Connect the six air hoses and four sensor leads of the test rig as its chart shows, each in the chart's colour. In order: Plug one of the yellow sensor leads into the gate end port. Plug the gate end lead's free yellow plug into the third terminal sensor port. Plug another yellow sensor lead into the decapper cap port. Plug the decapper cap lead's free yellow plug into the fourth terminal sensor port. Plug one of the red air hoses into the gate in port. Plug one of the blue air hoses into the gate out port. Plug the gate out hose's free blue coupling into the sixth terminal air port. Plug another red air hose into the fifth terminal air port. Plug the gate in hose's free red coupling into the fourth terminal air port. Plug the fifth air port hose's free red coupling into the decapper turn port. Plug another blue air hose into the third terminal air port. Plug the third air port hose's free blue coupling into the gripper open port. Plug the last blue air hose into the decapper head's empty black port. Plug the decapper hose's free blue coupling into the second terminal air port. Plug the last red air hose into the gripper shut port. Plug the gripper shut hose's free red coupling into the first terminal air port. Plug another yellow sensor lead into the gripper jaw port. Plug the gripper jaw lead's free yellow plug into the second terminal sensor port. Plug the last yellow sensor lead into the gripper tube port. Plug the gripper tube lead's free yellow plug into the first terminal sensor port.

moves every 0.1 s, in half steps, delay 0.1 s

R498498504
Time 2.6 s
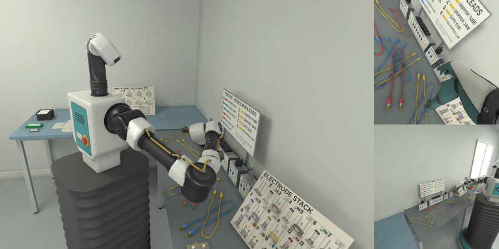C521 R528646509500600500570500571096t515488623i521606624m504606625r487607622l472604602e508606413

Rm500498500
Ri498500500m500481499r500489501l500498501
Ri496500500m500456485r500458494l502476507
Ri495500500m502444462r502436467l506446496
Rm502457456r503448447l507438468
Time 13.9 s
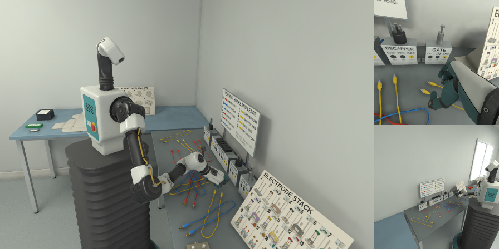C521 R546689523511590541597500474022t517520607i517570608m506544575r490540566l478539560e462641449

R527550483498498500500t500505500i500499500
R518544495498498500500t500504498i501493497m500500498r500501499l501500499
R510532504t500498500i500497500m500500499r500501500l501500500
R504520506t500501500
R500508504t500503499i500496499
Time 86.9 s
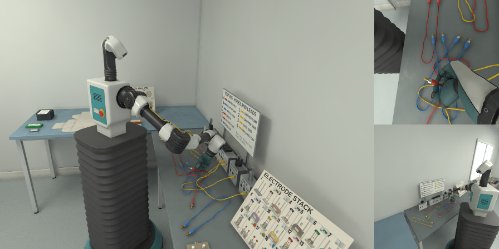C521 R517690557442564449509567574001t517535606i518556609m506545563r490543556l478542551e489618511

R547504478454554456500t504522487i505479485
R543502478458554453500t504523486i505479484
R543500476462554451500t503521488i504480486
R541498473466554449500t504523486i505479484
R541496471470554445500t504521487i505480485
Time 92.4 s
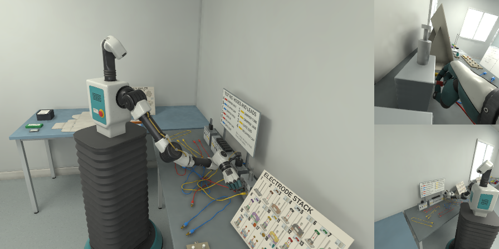C521 R577696521548581467496465407000t513537605i518557609m506545563r489544556l478542551e481648538

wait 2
R506494508
hold
R512496510500496500500
R518496509500494502500
R518496509
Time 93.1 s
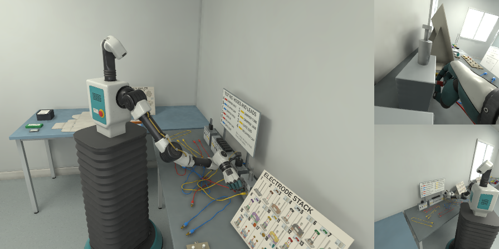C521 R578696521548582468498464407000t513537605i518557608m506545563r489544556l478542551e481648539

R514494507
R514492507
R512490510
R512492510
hold
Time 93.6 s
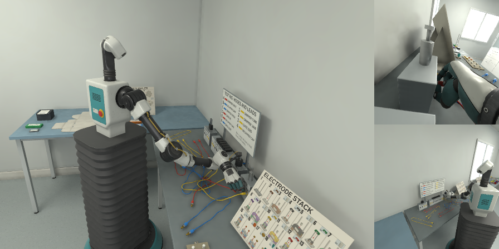C521 R579696521548582468498464407000t512537605i518557608m506545563r489544556l478542551e481648539

hold
R504496506t507516491i504482488
R496496502500500500500t502506498i501493497
R496498502t500499500i500501500
R496498502t500497501i500502500
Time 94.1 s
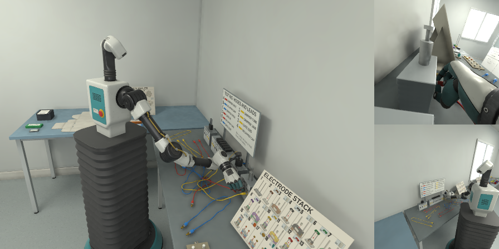C521 R578696521548582468498465407000t512536605i518558609m506545563r489544556l478542551e481648537

Rt500495501i500504499
R494496500500498502500
R484498497498488504500t500497499
R472498493498478508500t502501500i500502500m500499503r500498502l500499502
R466500491498474508500t504501500m500499506r500499503
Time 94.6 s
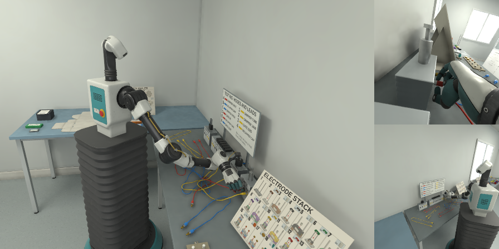C521 R575697520548583472508464407007t512532605i518562608m506545564r489542557l478542552e478648531

R470498493500478508500r501498507l501498505
R478500497500484506500t504499500m500500506r500500504l501499503
R488496500m500500505r500500504l501498505
R496498502500496502500i500500499m500499505r500500502
R498496502t501500501r500500502
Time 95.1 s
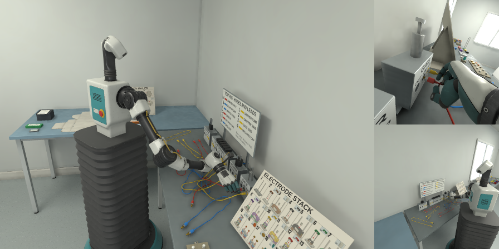C521 R571697520548585477518465408007t517531606i518563608m506543573r490542563l478539558e474645521

Rr500500502l500500502
R498496500r500500502
Rr500499501
Rr500499501
Rt500505500i500495500r500499501l501500500
R500496502498500498500
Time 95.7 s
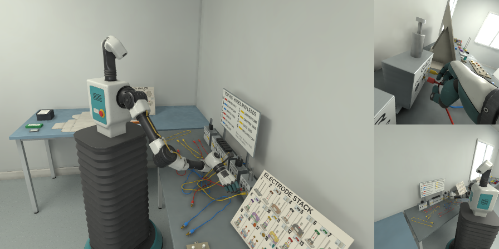C521 R571697520547585477518465408005t518532607i518562608m506543574r490541566l478539559e474644520

R500494500
Ri501495500
Ri501495500
Rt500501500
Rt500496500i500495500
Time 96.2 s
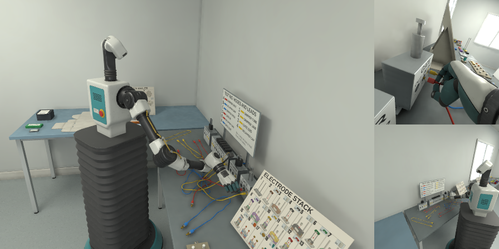C521 R572697519548584476518464409000t518536607i519555608m507543574r490540566l479539559e474644520

Rt500503498i500496498
Rt501511494i502490494m500500497r500500497l500500498
R502496504
R504496504m500500497r500500497l501500497
R508496506500502498500t501510495i502491495m500500497r500500497
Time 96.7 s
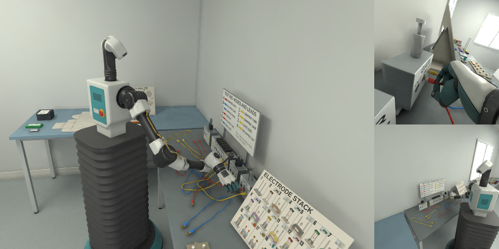C521 R572697519548584476518464409000t517538605i519553607m507543571r490540563l479539557e474645521

R514496509500504498500t502512494i503489493m500500497r500500497l501501498
R518494511500506498500t502514493i503487492m500500497l500500498
R521494515500506498500t503515491i503485490m500500497r500500497l500500498
R523494515502504496500t504516490i504483488m500500497l500500498
R523494517502502496500t504517490i504481487m500500497r500501497l500501498
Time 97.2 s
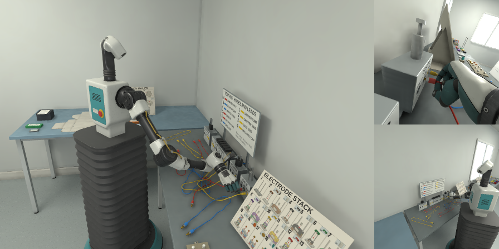C521 R573697519548584473512463408000t516540603i519553607m507543567r490540559l479540554e475647526

R522494513t504517490m500500497l500501498
Rm500501498r500501498l500501498
R522492513500498500500m500501498r500501498
Rm500501499l500501499
hold
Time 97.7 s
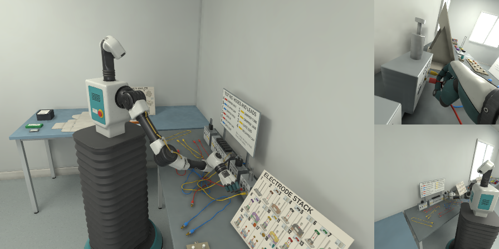C521 R573697519548583473511463408000t516542603i519553607m507544563r490542556l478541551e476647527

R521490517r499502499
hold
hold
hold
hold
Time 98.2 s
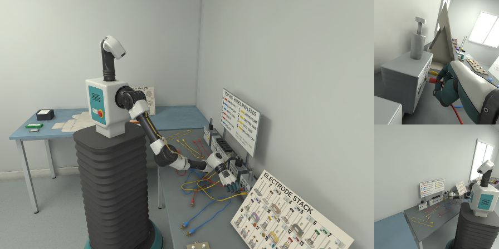C521 R573698519548583473510464407000t516542603i519553607m507545563r490543556l478542551e476647527

R521490521
R523488523
R523490523
R523490523
R521492519
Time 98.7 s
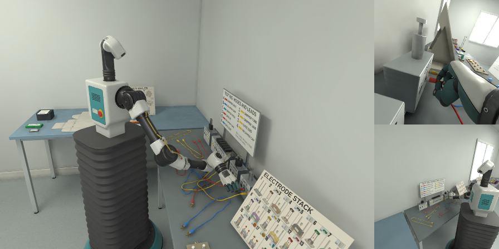C521 R574698520548583473511464407000t516544602i519553607m507545563r490543556l478542551e476648529

R518490513t504514492i505480486
R518486513
R518484513t504515491
hold
Rt504516490
hold
Ri505480485
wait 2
R523486515
hold
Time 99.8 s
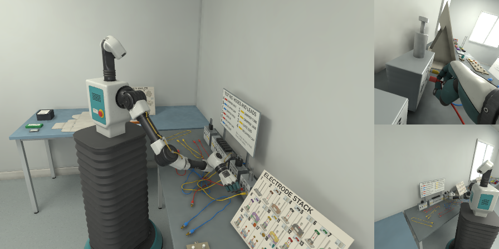C521 R574698520548583473511464407000t516544604i519552607m507545563r490543556l478542551e476648529

R525488515
R524488513
R522486513
R522484513t505516489
R523484515
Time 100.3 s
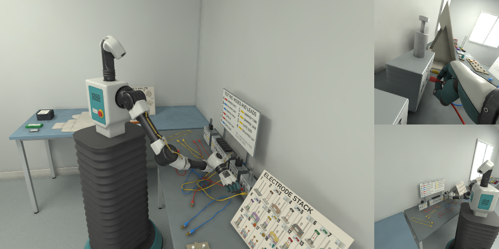C521 R574699520548583473511464407000t516544604i519552607m507545563r490543556l478542551e476648529

hold
hold
R516484509500494500500
R508484506500490502500
R500484500500488504500
R494484500498490504500
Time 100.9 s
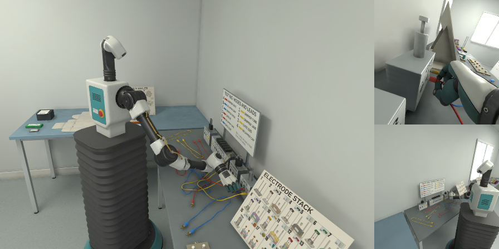C521 R574698520548584475515464408000t516543604i519551607m507545563r490543556l478542551e475647525

Rt504511493i503487490m500500502r500499502l500500501
R500488504t502498499i500501497m500499507r500497506l501498505
R502488504t502489503i499511500r500498509
Rt501488503i498512500m499500509r500498507l501498506
R502488504t500488504i498511501m499500507r500500504
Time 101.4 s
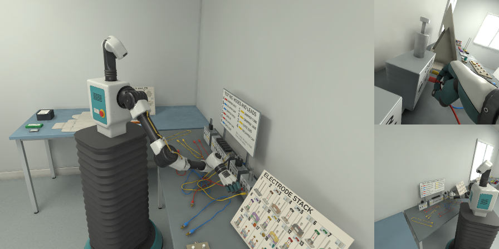C521 R574697520548584475518463409004t518533607i518561608m506543572r490540564l479539557e475645523

Rt500494500r500500502
R498494502t500499499i500501500l500500502
R496488504t500502499i500499500
R492478508
R488470510t500498500i500502500
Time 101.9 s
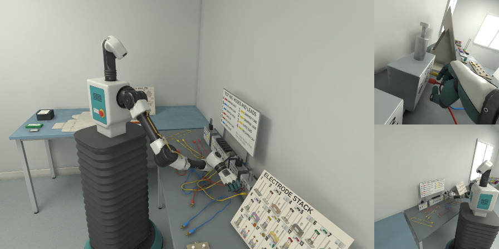C521 R573695521548584475518463409007t518531607i518563608m506543575r490540566l478539560e475644522

R480468511502496500500
R470468513502492500500
R459470523504482500500
R449472540508470502500
R444478568512458506500
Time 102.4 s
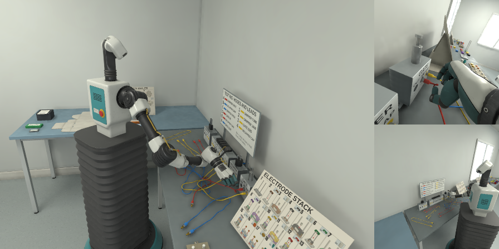C521 R566688526550585483528466410011t518528607i518566608m506543575r490540566l478539560e473635509

R443484592512450508500
R446492608514444509500
R448496612514442509500
R450500616512440512500
R452502614510440512500
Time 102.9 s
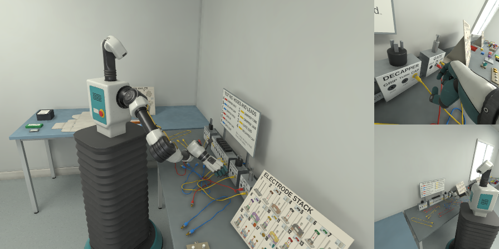C521 R553687550545588514566478429011t518528607i518566608m506543575r490540566l478539560e472623499

R452506616510440514500
R452508612508442514500
R454514614509442516500
R456518608507444516500
R462528599504448514500
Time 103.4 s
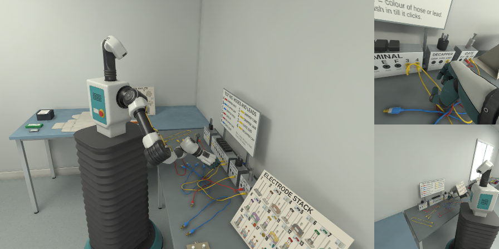C521 R540690577521591537594492467011t518528607i518566608m506543575r490540566l478539560e465632501

R467532585504454512500
R478536567502466510500
R486534549502476506500
R493526530500486504500
R495518518500492502500
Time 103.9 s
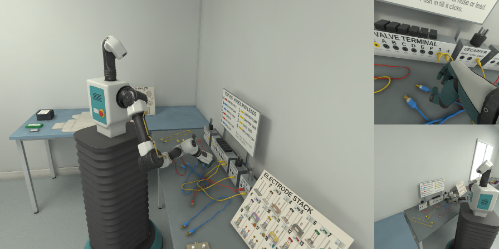C521 R535698592504591542600499493011t518528607i518566608m506543575r490540566l478539560e457647511

R498508510
hold
R500500502
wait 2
R496508514502500500500
R495520524
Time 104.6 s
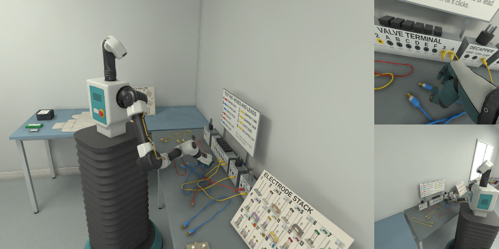C521 R534700594503591542600499494011t518528607i518566608m506543575r490540566l478539560e455649514

R493530528
R495534524
R496534514
R498530504
R498518498
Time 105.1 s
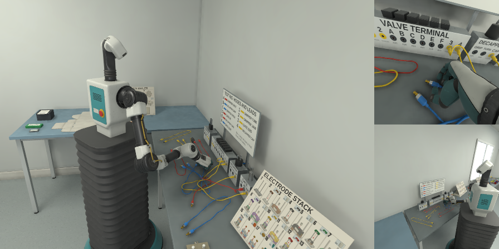C521 R533708598503590543600500494011t518528607i518566608m506543575r490540566l478539560e450656522

R498508500
hold
hold
Rt499505500i500495500
hold
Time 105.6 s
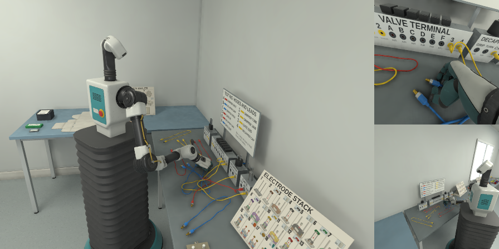C521 R533709598503590543600499494010t518529606i518565608m506543575r490540566l478539560e449657523

Ri500495500
Ri500495500
hold
Rt499501501i500495501
Rt500501500i501497499m500500499
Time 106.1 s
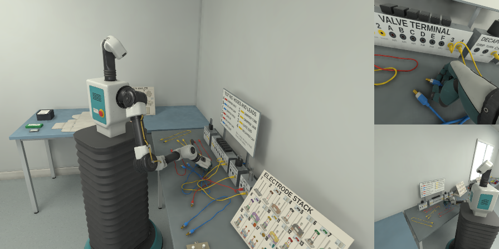C521 R533709598503590543600499494003t518533606i518559608m506543575r490540566l478539560e449657523

Rt501510495i502490494m500500497r500500498l501500498
Rt502518489i504484488r500500497
R500504500t502520488i504482488m500500497l501500497
Rt502520488i504481488m500500497r500500497l501500497
Rt502520489i504481489m500500497r500500497
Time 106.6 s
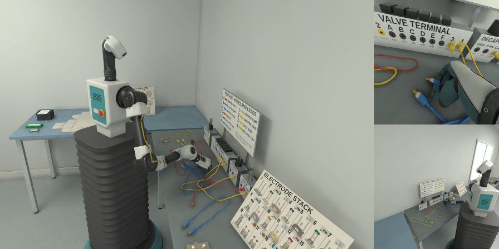C521 R533709598503590543600499494000t519535604i519557606m506543571r490540563l479539557e449657523

R498502500m500500497l500500498
Rm500500497r500500497l500500498
R498502500498500502500
Rt502520488m500500497r500501497l500501498
hold
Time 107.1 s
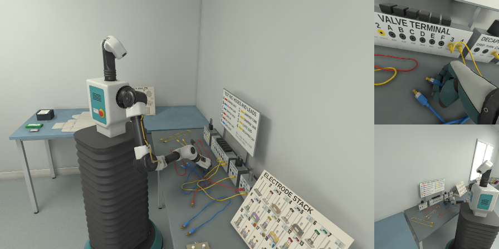C521 R533709598503591542600500494000t518536605i519557607m506543566r490540559l479539554e450657523

Rm500500497r500501498l500501498
hold
R498496500
R498490500m500501499r500501499l500501499
R498482502
R500474502t501516490i503484490r500501499
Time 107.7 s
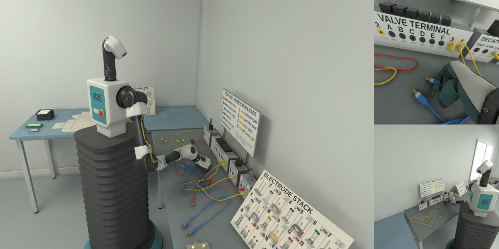C521 R533708597502591542600500494000t518536605i519557607m506544563r490542557l478541551e450656522

R500464502t501512493i502488493m500501498r500501498l500501499
R500454500t501508496i502492496
R500442496m500501499r499501499
R504436486t502509495
R505446476
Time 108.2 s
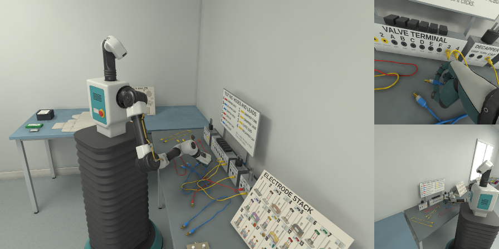C521 R534698597503591542600500494001t517535606i521557607m506545561r490543555l478542550e456650515

R507462472
R505478476
R505484482
R502490492
R502494496
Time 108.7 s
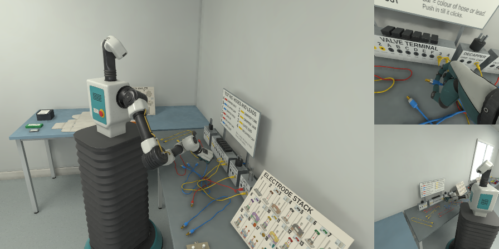C521 R535691591502591542600500494001t518535606i521557607m506545562r489543555l478542550e465636505

hold
hold
R498498502
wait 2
R504494492498506498500t503509495m500500501r500500501l501500501
R509490480494514496500
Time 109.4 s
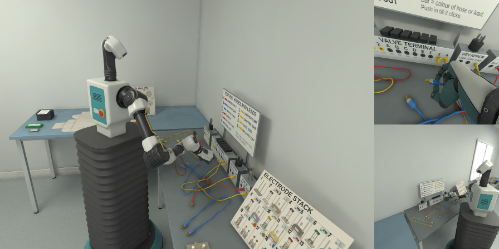C521 R535691590503591542600500494001t518535606i521557607m506545562r489543555l478542550e466635504

R514484457492528492500
R518480439490540488500
R523480421491554484500
R527484411493564482500t502512494i500489494
R532490401493570480500t502514493i501487493
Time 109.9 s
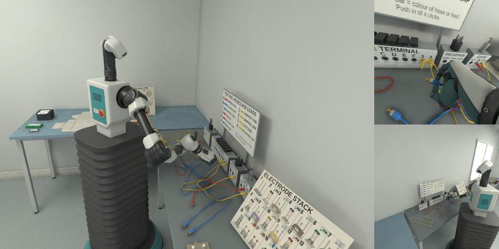C521 R540687576522592533593491465001t519535605i521557607m506545562r490543556l478542551e467630500

R532494397493570480500t502516491i502486491
R532498397491568480500t502518490i504484490
R532502395489568480500t502520488i504482488
R532508395487570480500t502520487
R532514397487568482500
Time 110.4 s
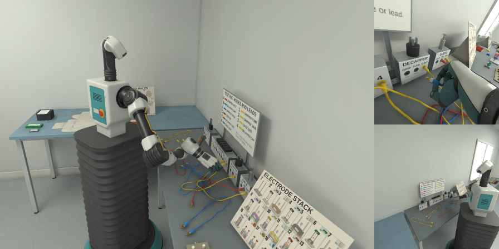C521 R549687550548587506557474422000t520536605i519557607m506545562r490543556l478542551e464637505

R537524405486566487500i504481487
R541530418488562490500
R546534444492552494500
R547532468496540496500
R544526490500526498500
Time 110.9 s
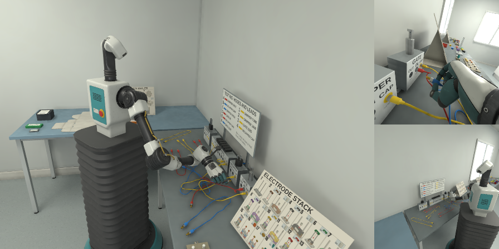C521 R559693529551582474510463407000t521536605i519557607m506545562r490543556l478542551e468649522

R538518501502514500500
R528510505502506500500
R516506503502504500500t500515491i503484490r500501499l500500499
R506502502t499511494i502488493m500500499r500501498
R504500502t499507496i502491495
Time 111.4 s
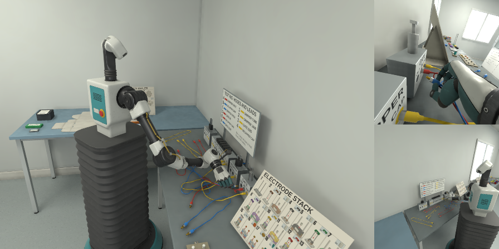C521 R567697528549582469500465406000t521536605i519557607m506545562r490543556l478542551e473651532

Rt499508496
Rr500500501
hold
hold
R500494500500488504500
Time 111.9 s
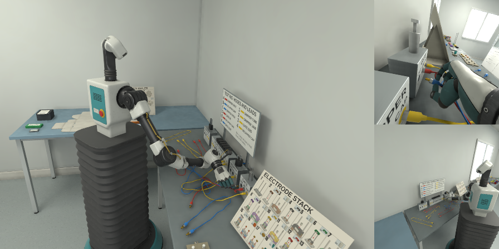C521 R567698528549582469500465406001t519535605i520557608m506545562r490543556l478542550e473651532

R502494502498480508500
R504496502498482506500
R508498504
R512496504
R516496505
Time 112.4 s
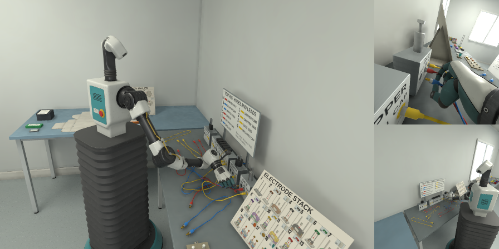C521 R568698528549583474511464407001t519535605i520557608m506545562r490543556l478542550e473650529

R514496505
R510496504
R508494504
R508492504
R512490506500504498500
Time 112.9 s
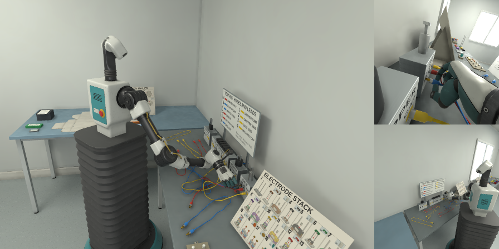C521 R572697529548583474511464407001t519535605i520557608m506545562r490543556l478542550e474650532

R514490505500508496500
R516492509500512496500t502511494i500489493m500500501l500500501
R516494509502512496500t503514493i501487492
R520494511502512496500t504516491i502486491
R522494511502510494500t505518490i504484490
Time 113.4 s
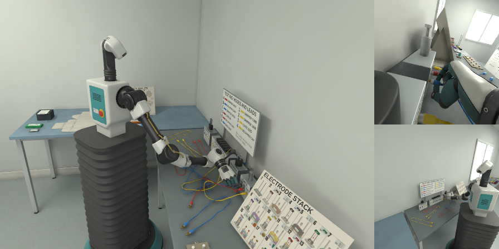C521 R574697530548583470503465406001t516535605i519557607m506545562r490544556l478542551e477651539

R522492511500508496500t506519489i504482489
R518494511t505520488i504481487
Ri504481488
R516496509t506519489
R514494507
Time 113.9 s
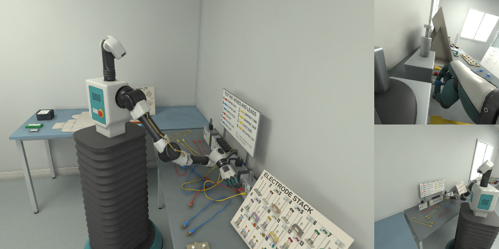C521 R575697530548582468497465406000t514537604i519557607m506545562r490544556l477542551e479651542

hold
hold
hold
R518494507500494502500
R520494505500488502500
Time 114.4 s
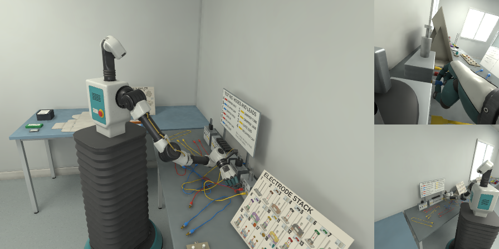C521 R575697530548582469499465406000t513537604i519557607m506545562r490544556l477542551e479651542

R520492505
R514492505
R512492510
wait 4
R516492509
R518492509500500500500
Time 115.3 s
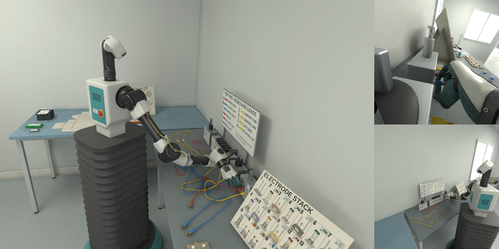C521 R576696530549582470502465406000t513537604i519557607m506545562r490544556l477542551e479650541

R518492511
hold
R518494511
R516496509
R516494509
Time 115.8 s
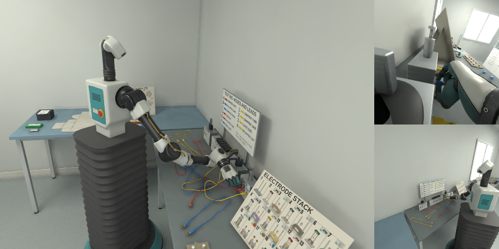C521 R576696530548582470501465406000t512537604i519557607m506545562r490544556l477542551e480650542

hold
hold
R510494506500492502500
R504494504500486504500
R496496500498486504500
R492496500498490504500t505514492i503485491
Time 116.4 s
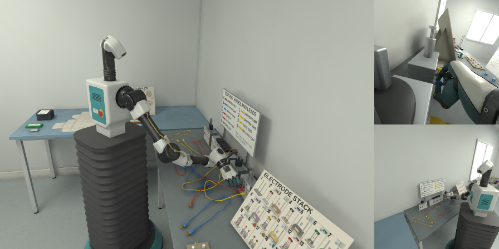C521 R576697530549583473508465407000t513537604i519557607m506545562r490544556l477542551e478650537

Rt501505498i501494498
R500496502500496502500t498499500i500501500
Rt499497500i500502500
R500498502t499495499i500504499
hold
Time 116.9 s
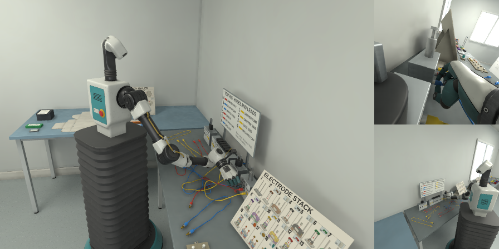C521 R576696530549583474511464407004t513533604i519560607m506545562r490544556l477542551e477650535

R500496502
R498492502t501499501i499502500m500499504r500499502l500499501
R494486504t503499502i499501501m500499506r500498506l501498505
R492478508t504499502i499501501r500499504l501497505
R488470510t503497502i499503501m500500506r500498506l501499504
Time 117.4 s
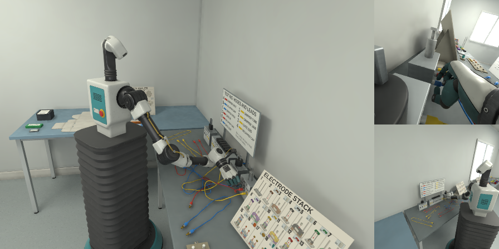C521 R575695531548583474511464407008t515530605i518563608m506544568r490542560l478540555e477650534

R480468511t502498501m500500505r500500503
R470470511502496500500i500502500m500500502l500500502
R457472522504488502500t501499500m500500502r500500502
R443470534506478502500m500500502l500500502
R432476554510470504500m500499503
